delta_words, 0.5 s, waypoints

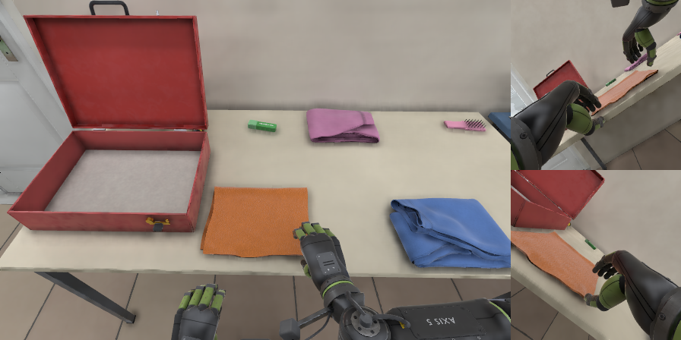R 106 542 245, -9 85 51, -16 -52 84, 46, tips 15 16 124, 21 77 125, 4 77 125, -13 78 122, -28 79 109. L -78 569 141, 13 69 71, -11 72 -68, 18, tips 15 -31 124, 21 -63 125, 4 -63 125, -13 -64 122, -28 -66 109. Base. Head 0 48. Camera 612, 0 74 67, 100 0 0

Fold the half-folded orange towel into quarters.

R right 17 up 21 away 93 tipnear 23 ccw 24 tipright 10 close 1t500500500i500501500m500500500r500500500l500499500 L right 0 tipaway 0 open 1t500500500i500500500m500500500r500500500l500500500 B500500500
